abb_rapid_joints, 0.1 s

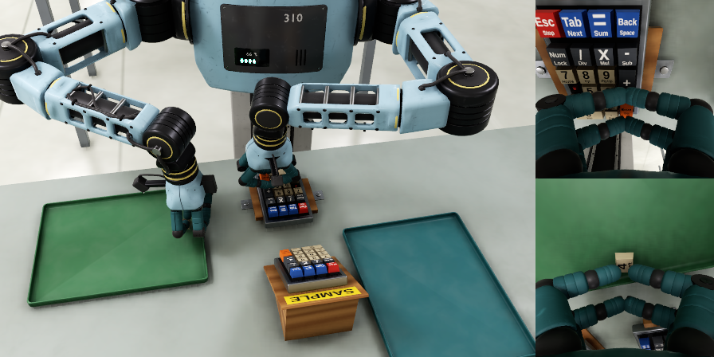R joints 87 54 -97 124 85 -77 -106, 383 -138 14, 0 12 -99, -100 6 0, 6, tips 19 -11 109, 19 11 109, -19 6 106, -19 -6 106. L joints 90 20 -96 118 -84 82 18, 285 -10 32, -17 -3 -99, 17 -99 0, 0, tips 19 5 107, 19 -4 107, -19 -4 109, -19 5 109. Torso joints 656. Base. Camera 1044 -3 781, -72 -1 -70, -1 100 0
T_ROB_R: MoveAbsJ [87.1,53.6,-96.7,124.4,85.4,-77.0,-105.6], vmax, fine, tool0;
T_ROB_R: g_MoveTo 5.6;
T_ROB_R: Set_thumb [18.6,-10.8,109.0];
T_ROB_R: Set_index [18.6,11.0,109.3];
T_ROB_R: Set_middle [-18.6,5.8,106.3];
T_ROB_R: Set_ring [-18.6,-6.4,106.4];
T_ROB_L: MoveAbsJ [89.6,19.5,-96.0,118.3,-84.0,81.8,17.8], vmax, fine, tool0;
T_ROB_L: g_MoveTo 0.0;
T_ROB_L: Set_thumb [18.6,5.4,106.6];
T_ROB_L: Set_index [18.6,-4.3,106.5];
T_ROB_L: Set_middle [-18.6,-4.4,108.8];
T_ROB_L: Set_ring [-18.6,5.1,108.7];
Set_torso [655.7];
Set_base [0.0,0.0,0.0];

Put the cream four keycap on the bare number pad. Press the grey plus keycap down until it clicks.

T_ROB_R: MoveAbsJ [89.5,49.6,-96.0,125.6,87.6,-78.3,-102.1], vmax, fine, tool0;
T_ROB_R: g_MoveTo 0.0;
T_ROB_R: Set_thumb [18.6,-6.8,106.9];
T_ROB_R: Set_index [18.6,4.9,105.3];
T_ROB_R: Set_middle [-18.6,4.8,106.3];
T_ROB_R: Set_ring [-18.6,-5.4,106.3];
T_ROB_L: MoveAbsJ [91.3,27.0,-94.7,124.2,-82.4,83.2,16.3], vmax, fine, tool0;
T_ROB_L: Set_thumb [18.6,-4.1,99.7];
T_ROB_L: Set_index [18.6,8.9,95.0];
T_ROB_L: Set_middle [-18.6,12.6,92.2];
T_ROB_L: Set_ring [-18.6,-11.2,93.1];
Set_base [0.1,0.0,0.0];
